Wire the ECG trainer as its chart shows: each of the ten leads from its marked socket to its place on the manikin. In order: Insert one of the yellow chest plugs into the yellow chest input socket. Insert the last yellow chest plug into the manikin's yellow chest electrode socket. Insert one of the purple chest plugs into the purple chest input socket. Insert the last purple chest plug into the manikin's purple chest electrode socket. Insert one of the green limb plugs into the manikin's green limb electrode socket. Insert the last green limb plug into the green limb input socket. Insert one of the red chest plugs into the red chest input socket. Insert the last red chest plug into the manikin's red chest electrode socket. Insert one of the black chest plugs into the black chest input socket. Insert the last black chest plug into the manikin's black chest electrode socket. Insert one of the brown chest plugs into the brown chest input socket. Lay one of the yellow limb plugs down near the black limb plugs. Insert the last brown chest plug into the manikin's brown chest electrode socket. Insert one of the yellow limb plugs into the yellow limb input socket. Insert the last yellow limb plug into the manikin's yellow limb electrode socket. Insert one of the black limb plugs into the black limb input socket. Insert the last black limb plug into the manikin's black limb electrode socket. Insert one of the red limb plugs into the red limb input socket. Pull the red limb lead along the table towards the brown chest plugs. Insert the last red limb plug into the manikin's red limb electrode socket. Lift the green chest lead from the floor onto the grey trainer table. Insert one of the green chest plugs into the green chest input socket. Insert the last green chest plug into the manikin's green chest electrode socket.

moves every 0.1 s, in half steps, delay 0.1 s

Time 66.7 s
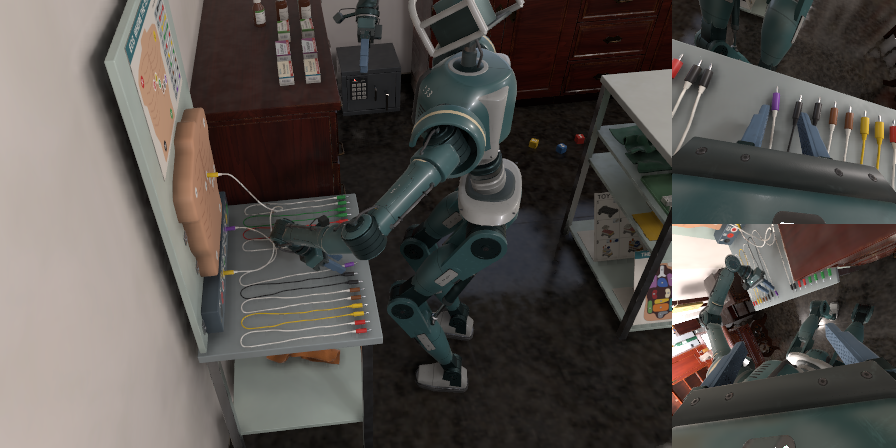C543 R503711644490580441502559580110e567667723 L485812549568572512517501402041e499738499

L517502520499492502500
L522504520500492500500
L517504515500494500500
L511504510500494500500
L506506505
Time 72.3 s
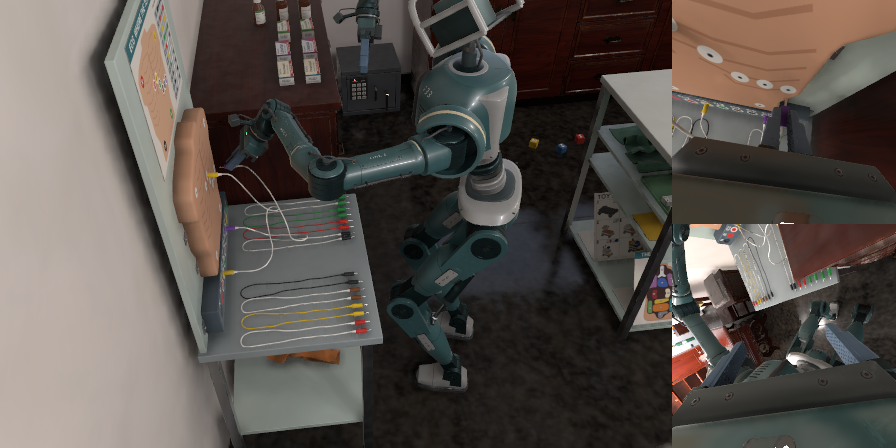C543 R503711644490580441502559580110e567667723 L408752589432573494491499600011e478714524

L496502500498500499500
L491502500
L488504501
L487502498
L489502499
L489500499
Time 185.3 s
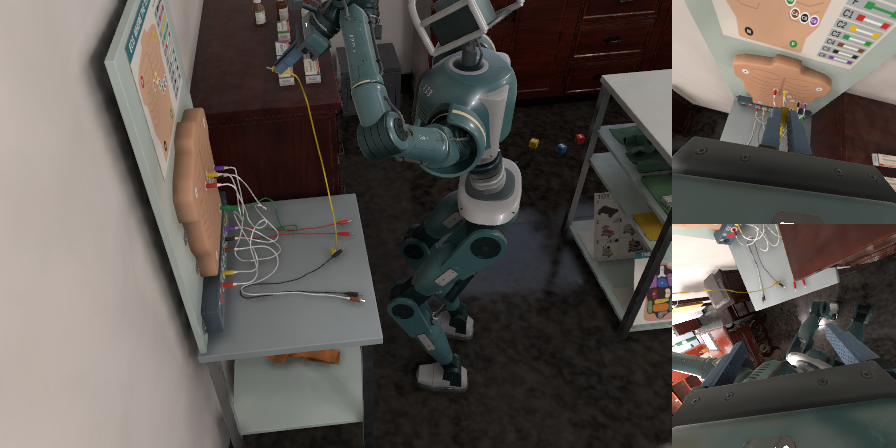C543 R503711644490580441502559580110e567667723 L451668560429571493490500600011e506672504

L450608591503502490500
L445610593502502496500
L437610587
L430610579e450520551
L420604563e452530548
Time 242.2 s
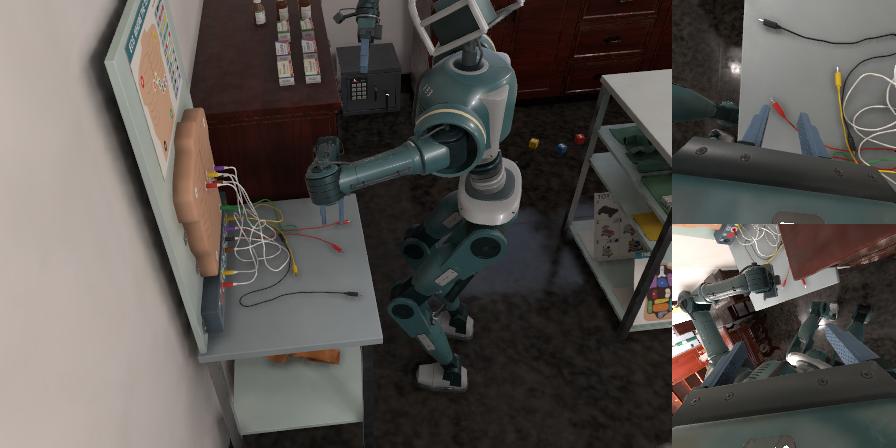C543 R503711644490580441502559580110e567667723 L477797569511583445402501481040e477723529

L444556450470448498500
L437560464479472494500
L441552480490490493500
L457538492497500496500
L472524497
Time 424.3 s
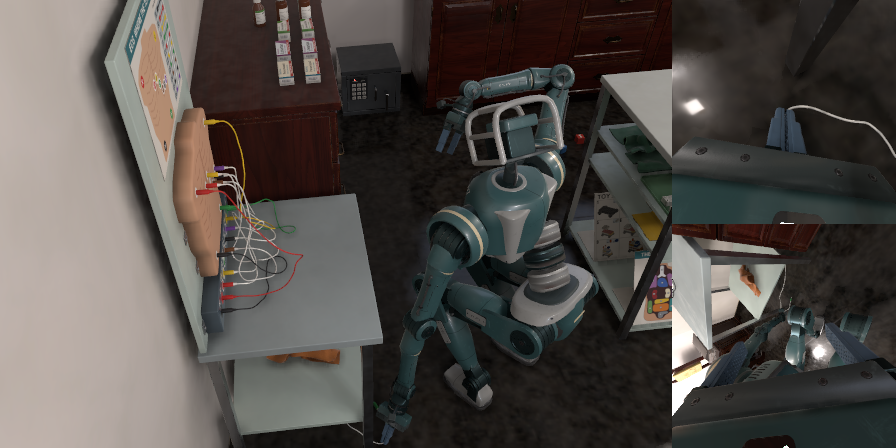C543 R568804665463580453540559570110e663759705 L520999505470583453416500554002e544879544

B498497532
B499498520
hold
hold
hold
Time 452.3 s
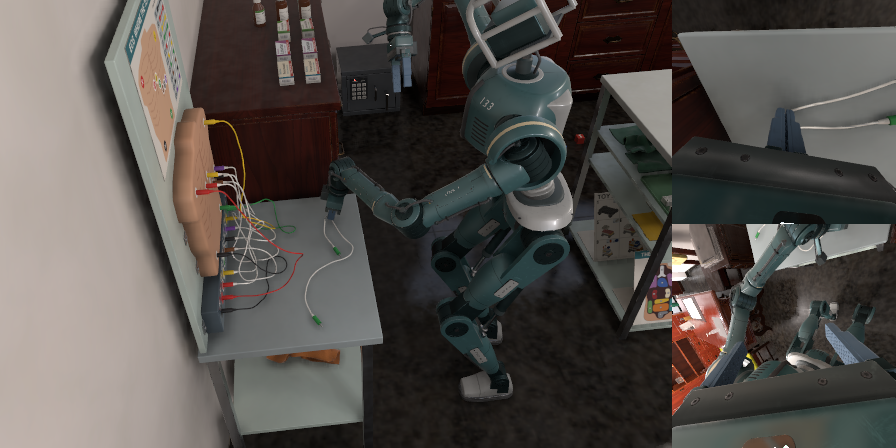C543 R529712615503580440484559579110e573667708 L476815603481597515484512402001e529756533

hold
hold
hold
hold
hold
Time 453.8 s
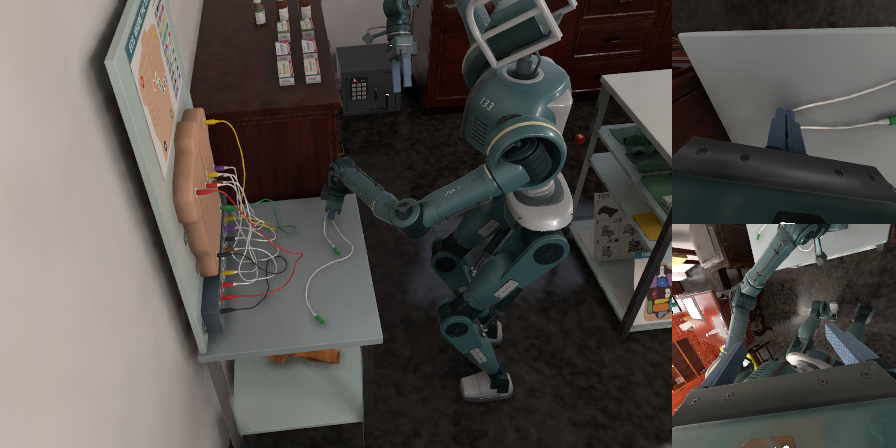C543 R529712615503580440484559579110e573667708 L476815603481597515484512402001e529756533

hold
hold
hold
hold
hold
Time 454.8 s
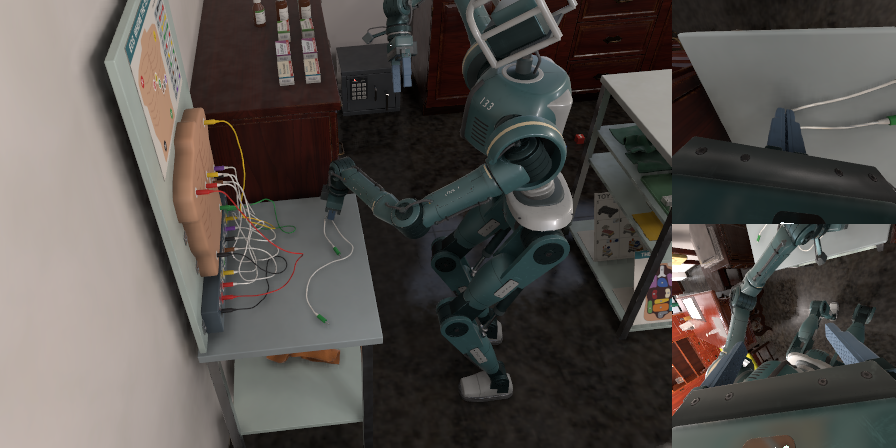C543 R529712615503580440484559579110e573667708 L476815603481597515484512402001e529756533

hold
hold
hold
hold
L503500499
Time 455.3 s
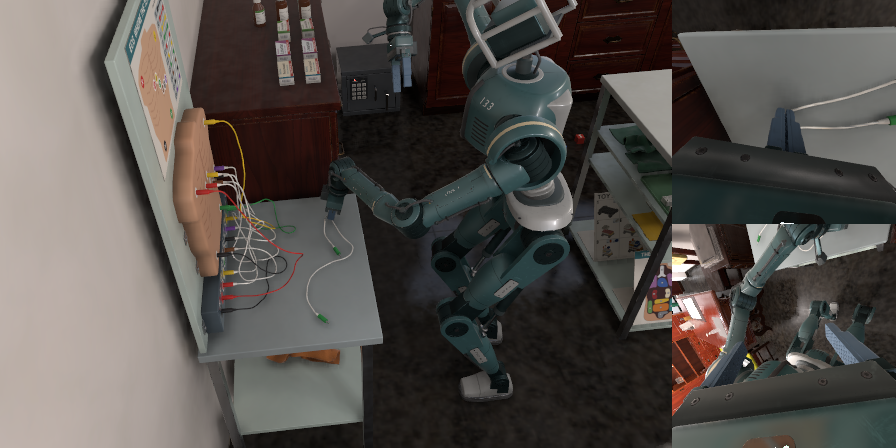C543 R529712615503580440484559579110e573667708 L476815603481597515484512402001e529756533

L504500496500498500500 B502500498
L506500492 B504500496
L510500489500498500500 B506499494
L514502485500496500500 B507499493
L518500482 B509499491
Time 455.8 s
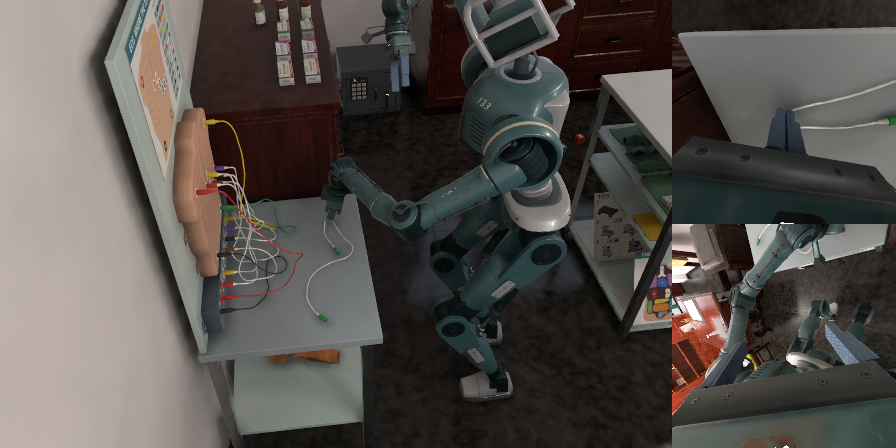C543 R526712617502580440486559579110e572667709 L477815603480597515485512402001e527757531

L521502477498496499500 B510499489
L522502473498494499500 B512499488
L525502472500494500500 B513499487
L528500471500494500500 B515498485
L529500468500494500500 B516498484
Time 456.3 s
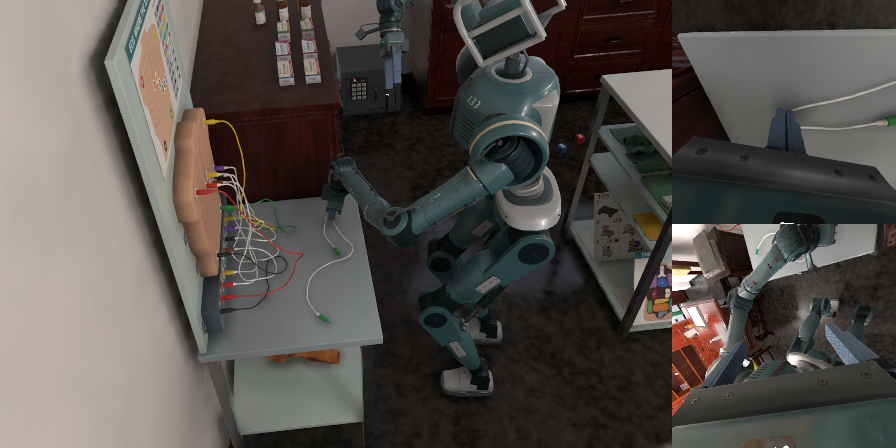C543 R521711622499580440490559580110e571667711 L477815603480597515485512402001e520759527

L531500469500494500500e512502459 B516498484
L532500467501494498500 B516498484
L533500465501494498500 B516498483
L530500466500494500500 B517498483
L530502466500494500500 B517499484
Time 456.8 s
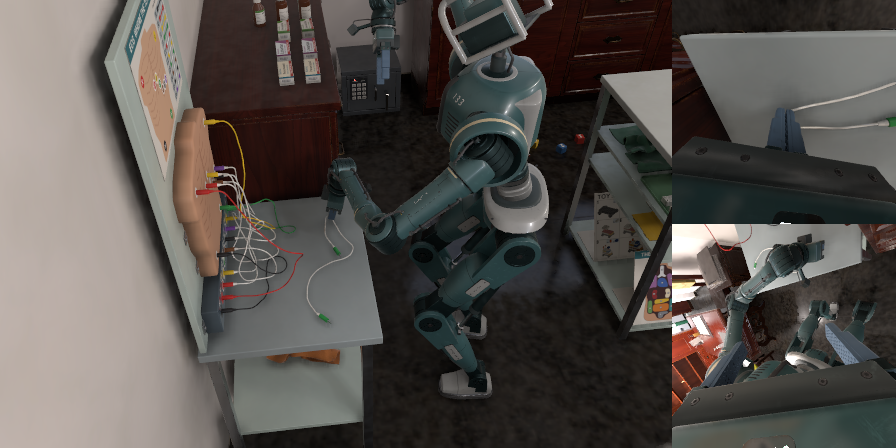C543 R515712628496580440494560580110e570667715 L477815603480597515484512402001e511760523

L529502468498494499500 B516499485
L529500470498492499500 B515498485
L528500471500494500500 B514498485
L526500475500494500500 B513498486
L523500476 B511499488
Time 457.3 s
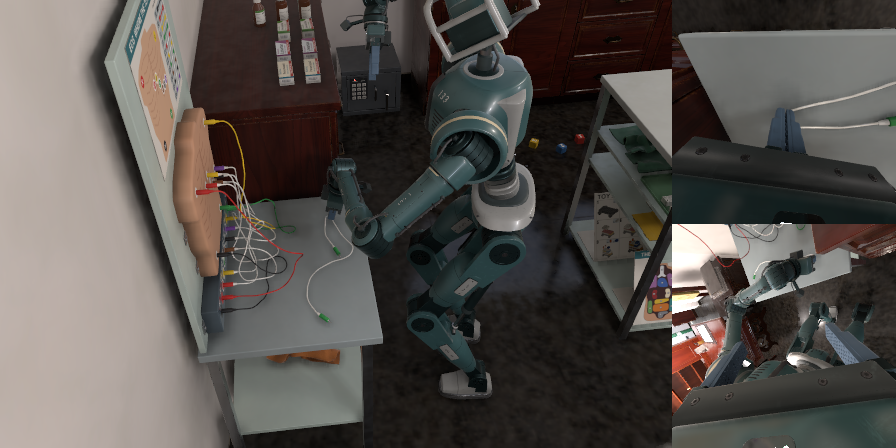C543 R509712635493580441498560580110e568667718 L477815603480597515485512402001e503761521

L520500478500496500500 B510499490
L515502483 B509499492
L512500486500498500500 B507499493
L510500489 B505500495
L508500493500498500500 B503500496
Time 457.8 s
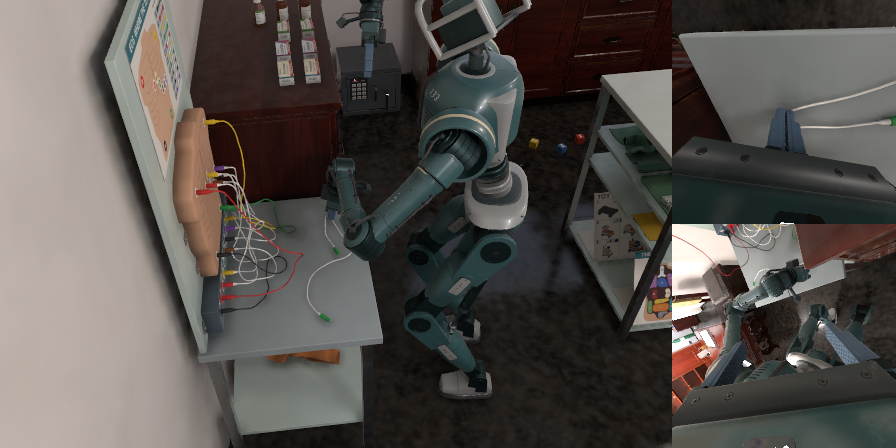C543 R506712638491580441501560580110e568667719 L476815603480597515484512402001e499761520

hold
hold
hold
hold
hold
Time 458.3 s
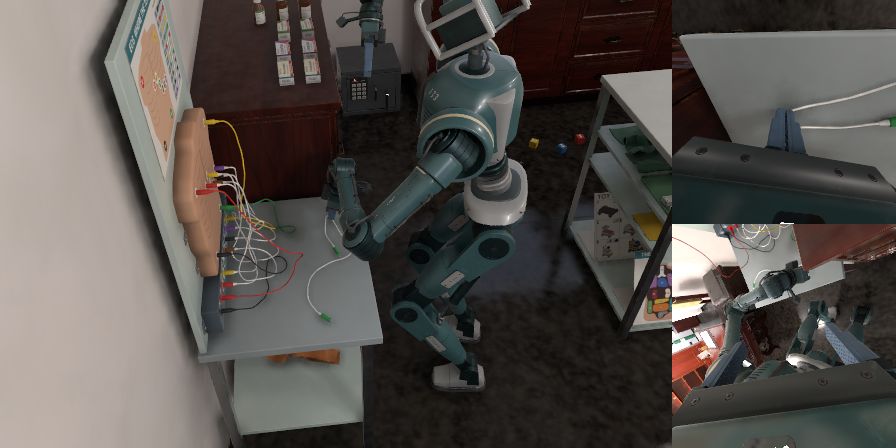C543 R506712638491580441501559580110e568667719 L477815603480597515485512402001e499761520

hold
hold
hold
hold
hold
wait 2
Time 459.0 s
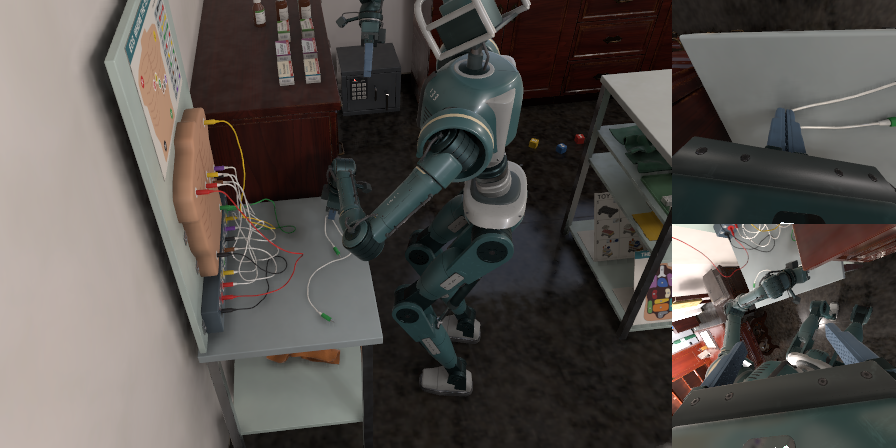C543 R506712638491580441501559580110e568667719 L477815603480597515484512402001e499761521

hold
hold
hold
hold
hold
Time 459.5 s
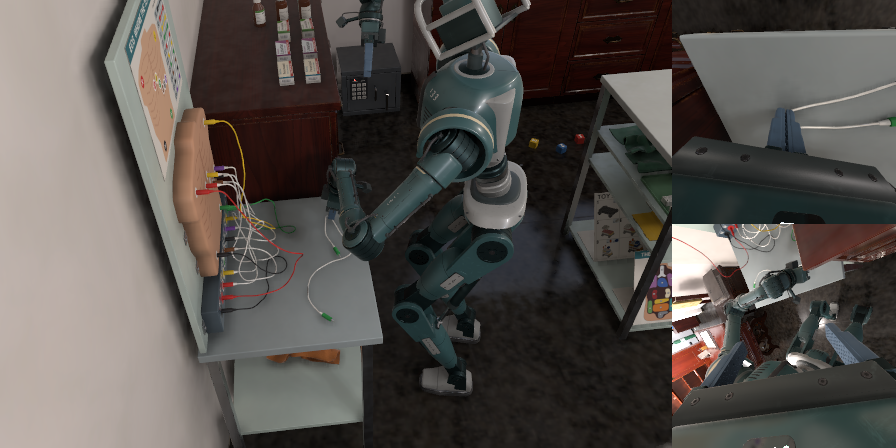C543 R506712638491580441501559580110e568667719 L477815603480597515484512402001e499761521

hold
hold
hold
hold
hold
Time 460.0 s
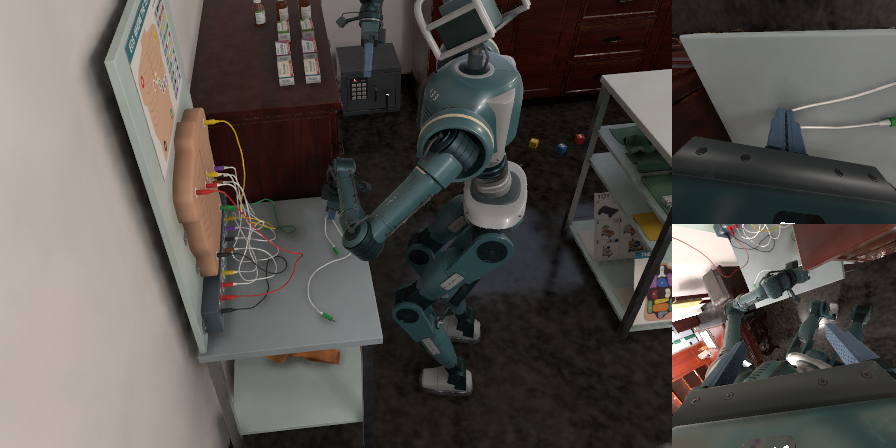C543 R506712638491580441501559580110e568667719 L477815603480597515484512402001e499761521

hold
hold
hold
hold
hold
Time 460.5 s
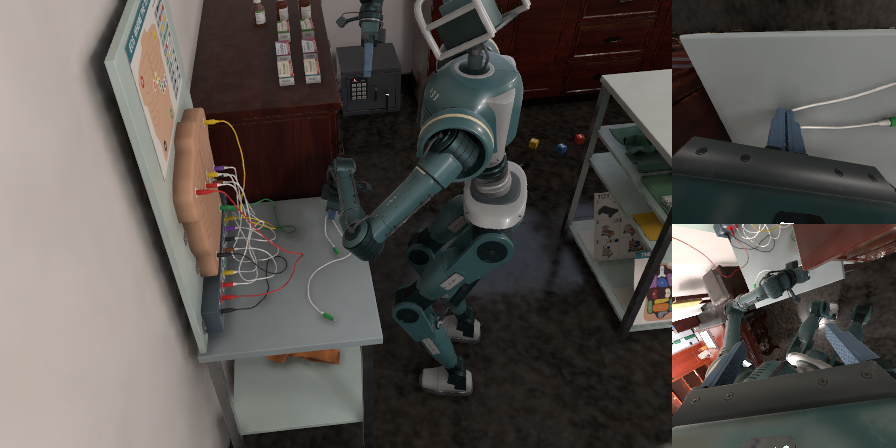C543 R506712638491580441501559580110e568667719 L477815603480597515484512402001e499761521

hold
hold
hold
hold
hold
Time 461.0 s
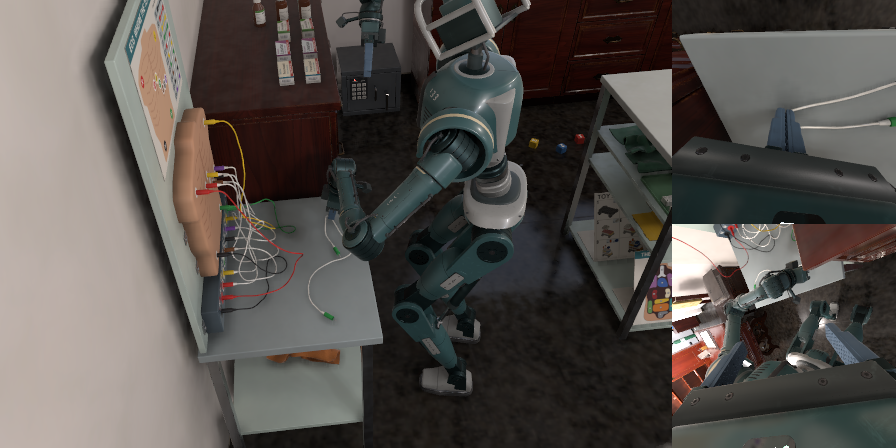C543 R506712638491580441501559580110e568667719 L477815603480597515484512402001e499761521

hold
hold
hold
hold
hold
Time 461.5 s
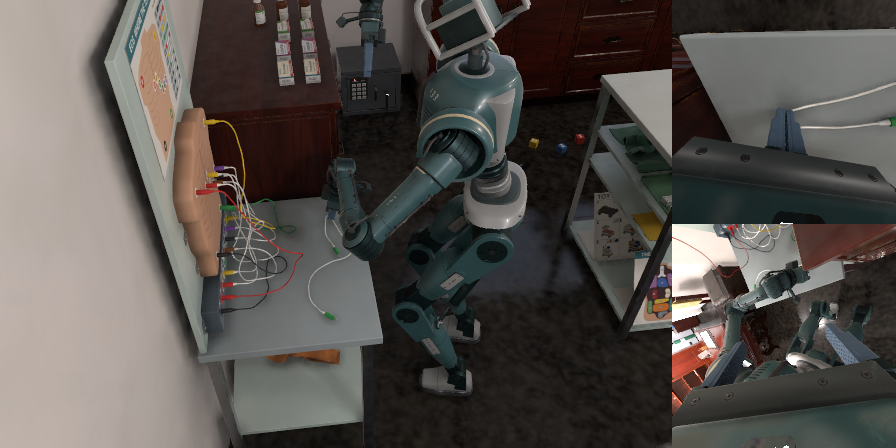C543 R506712638491580441501559580110e568667719 L477815603480597515484512402001e499761521

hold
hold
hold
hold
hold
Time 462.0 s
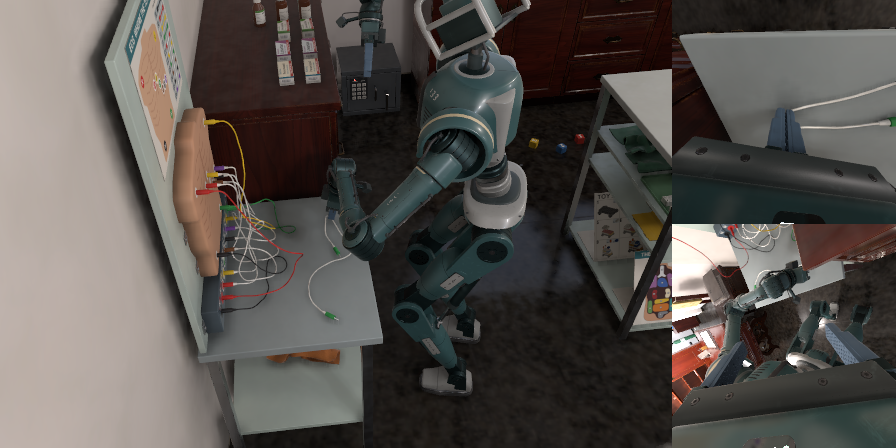C543 R506712638491580441501559580110e568667719 L477815603480597515484512402001e499761521

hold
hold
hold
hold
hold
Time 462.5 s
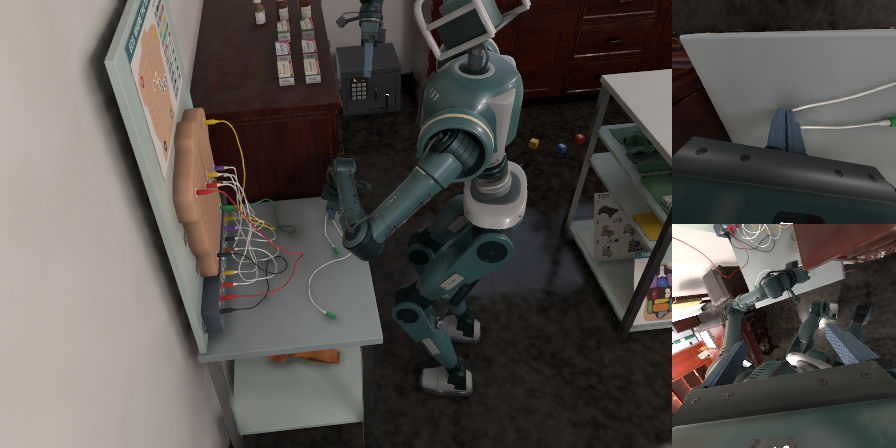C543 R506712638491580441501559580110e568667719 L477815603480597515484512402001e499761521

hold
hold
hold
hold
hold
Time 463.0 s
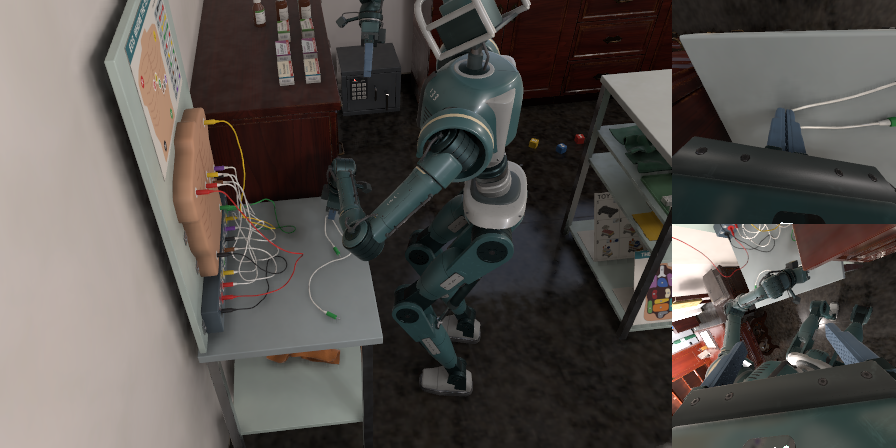C543 R506712638491580441501559580110e568667719 L477815603480597515484512402001e499761521

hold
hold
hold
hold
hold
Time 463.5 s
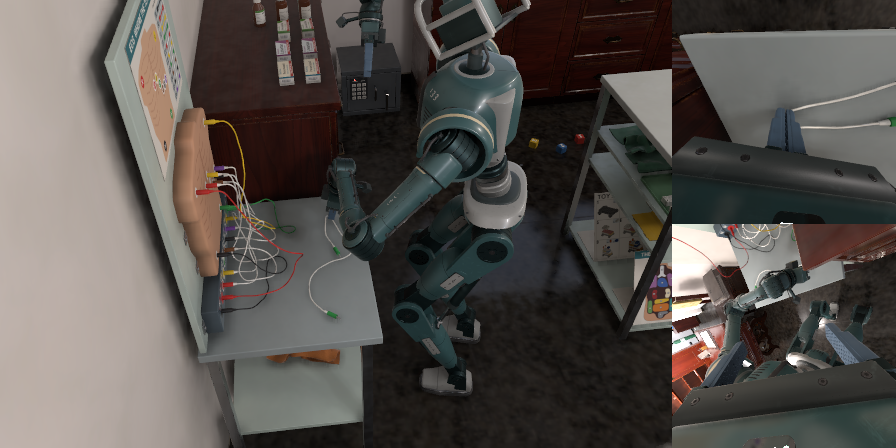C543 R506712638491580441501559580110e568667719 L477815603480597515484512402001e499761521

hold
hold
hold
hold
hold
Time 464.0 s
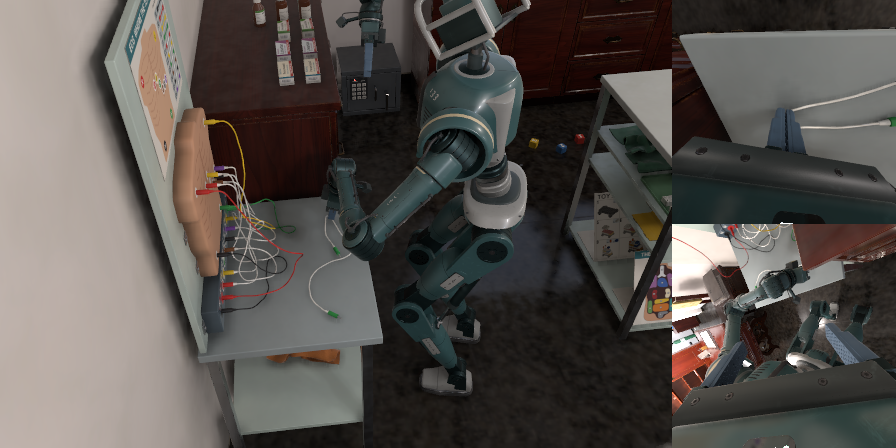C543 R506712638491580441501559580110e568667719 L477815603480597515484512402001e499761521

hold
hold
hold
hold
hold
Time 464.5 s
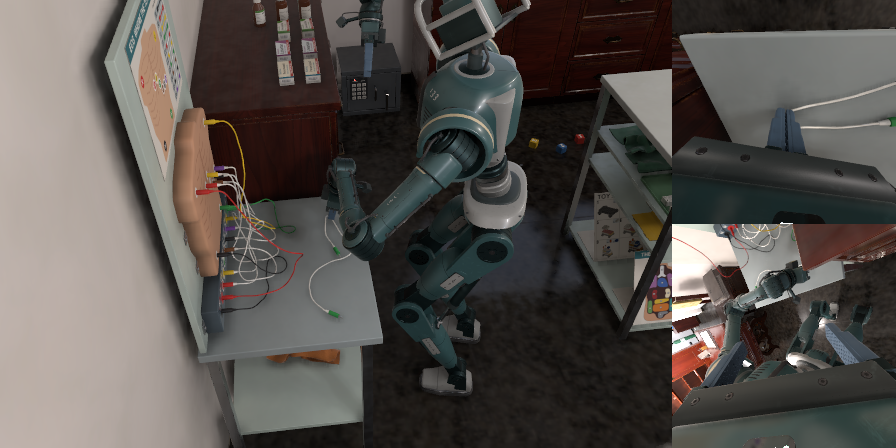C543 R506712638491580441501559580110e568667719 L477815603480597515484512402001e499761521

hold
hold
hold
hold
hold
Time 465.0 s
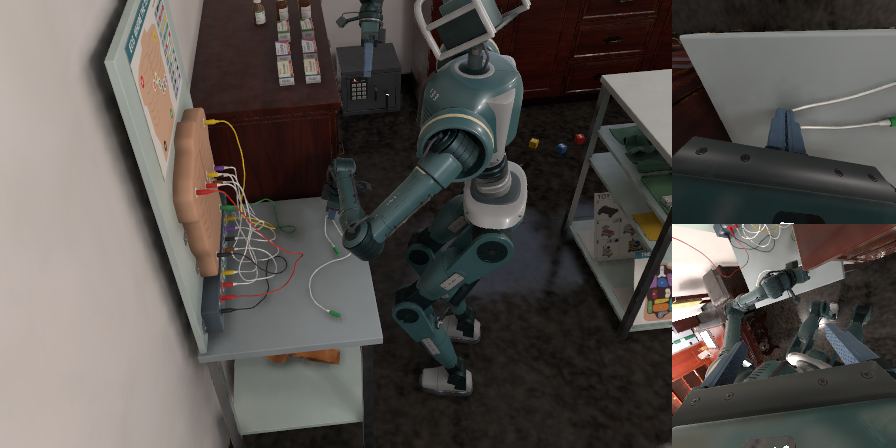C543 R506712638491580441501559580110e568667719 L477815603480597515484512402001e499761521

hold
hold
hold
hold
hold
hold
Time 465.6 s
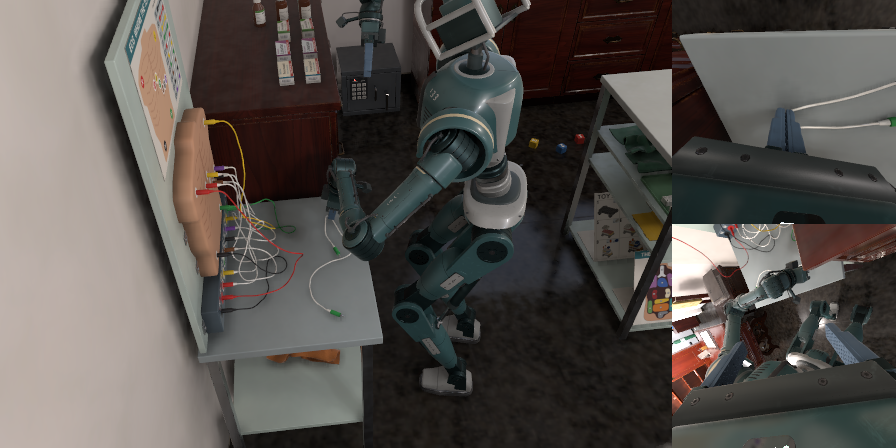C543 R506712638491580441501559580110e568667719 L477815603480597515484512402001e499761521

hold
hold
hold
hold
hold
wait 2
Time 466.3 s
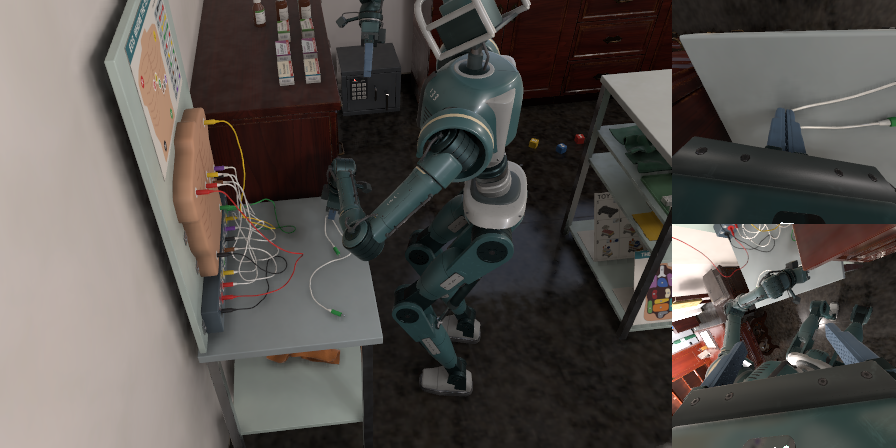C543 R506712638491580441501559580110e568667719 L477815603480597515484512402001e499761521

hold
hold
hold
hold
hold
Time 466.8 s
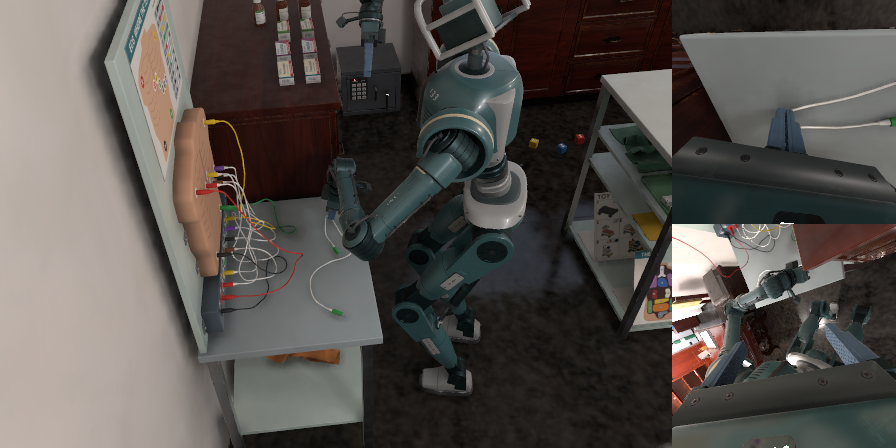C543 R506712638491580441501559580110e568667719 L477815603480597515484512402001e499761521

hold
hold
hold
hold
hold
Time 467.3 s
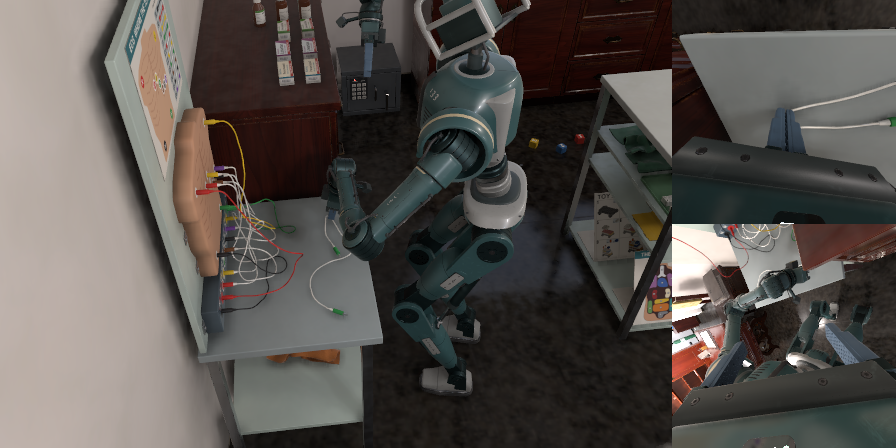C543 R506712638491580441501559580110e568667719 L477815603480597515484512402001e499761521

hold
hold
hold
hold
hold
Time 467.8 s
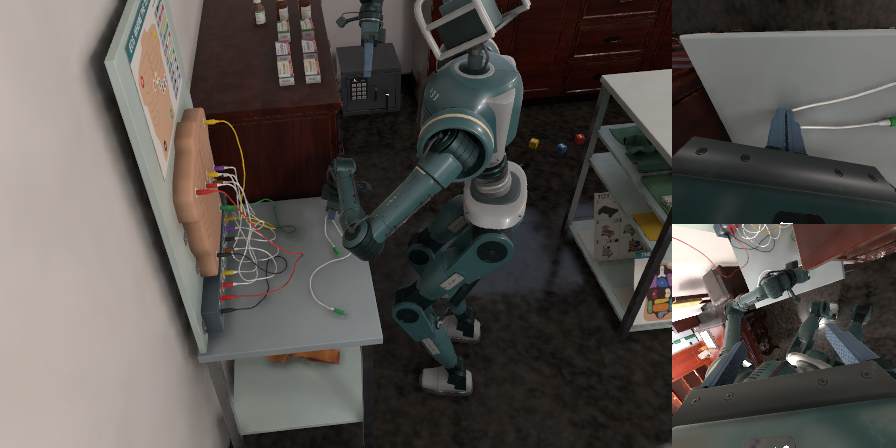C543 R506712638491580441501559580110e568667719 L477815603480597515484512402001e499761521

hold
L500500500500500500515
hold
hold
hold
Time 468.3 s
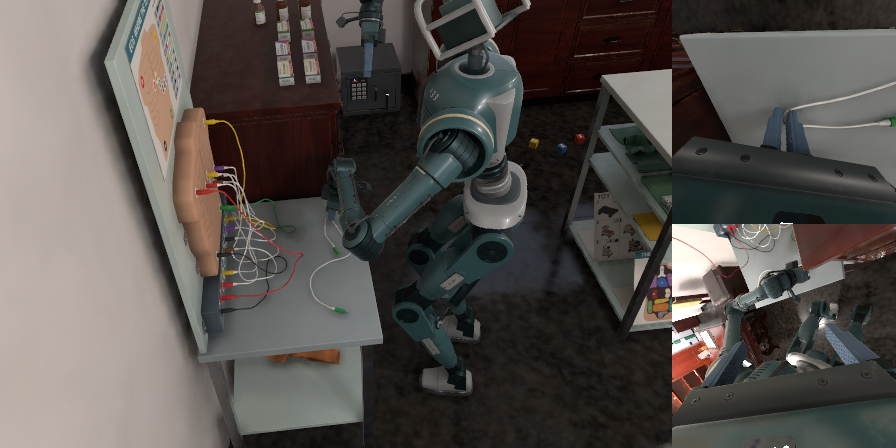C543 R506712638491580441501559580110e568667719 L477815603480597515484512402016e499761521

L500498500500500500508
L500488500
L501474498500500500516
L501466489493506496500
L504466479482516491500
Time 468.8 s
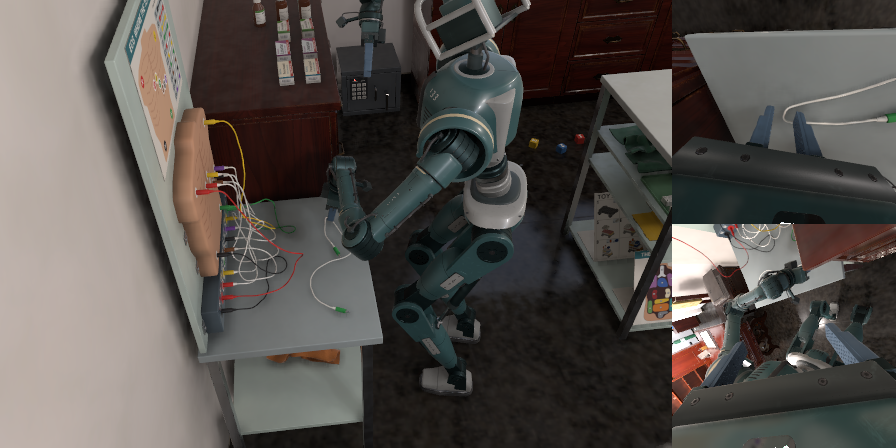C543 R506712638491580441501559580110e568667719 L477811602481597514483510402040e497759520

L506472461464534482500
L508478444449550472500
L509484433444560461500
L510492431444564452500e453438541
L508500430447562445500e446414545
